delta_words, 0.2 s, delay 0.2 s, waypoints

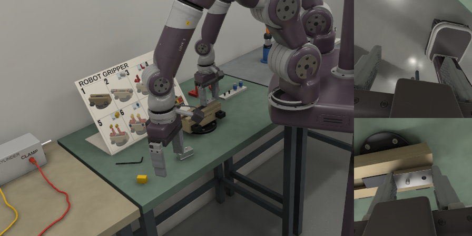R 52 666 1360, 1 100 1, 76 -1 65, 56. L -83 557 811, 0 100 0, 43 0 90, 94. Base. Camera 764, -6 47 88, 99 12 0

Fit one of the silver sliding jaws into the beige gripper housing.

R up 1 tipaway 0 open 16 L left 1 B500500501
